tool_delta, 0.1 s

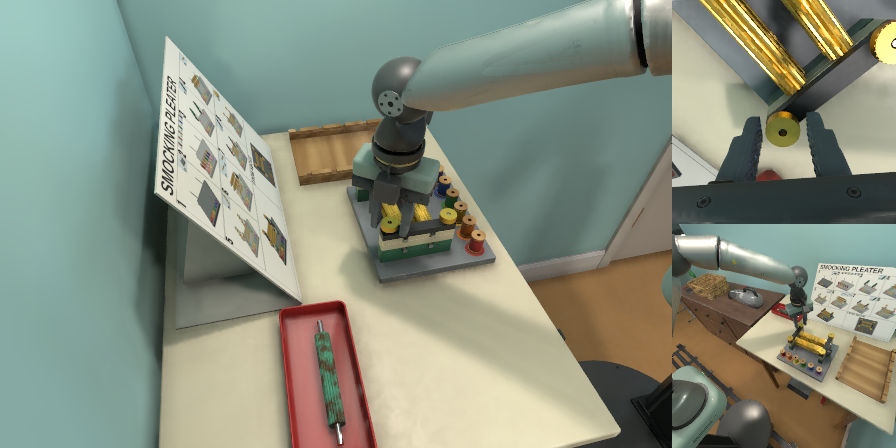R 77 512 512, 0 100 0, 92 0 -40, 35. Camera 612, -1 71 71, 100 1 0

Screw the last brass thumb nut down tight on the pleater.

R500500500500500441500
